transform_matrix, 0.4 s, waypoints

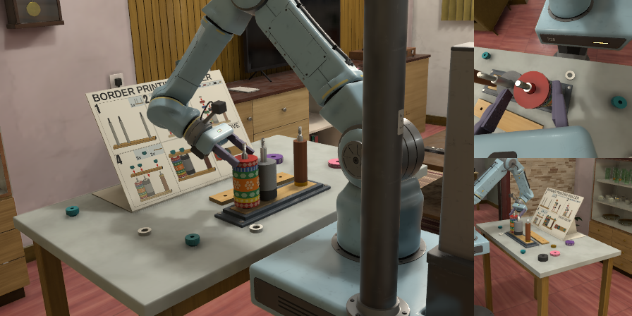R 397 39 139, -76 -30 -57, -37 93 0, 70. Base. Camera -436 779 489, 71 -64 -30, -68 -73 -5
matrix: -0.531 -0.367 -0.764 0.397 -0.214 0.930 -0.298 0.039 0.820 0.005 -0.572 0.139; gripper: 0.070
base: 0.000 0.000 0.000

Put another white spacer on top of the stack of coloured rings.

matrix: -0.622 -0.107 -0.776 0.454 -0.071 0.994 -0.080 0.080 0.780 0.005 -0.626 0.128
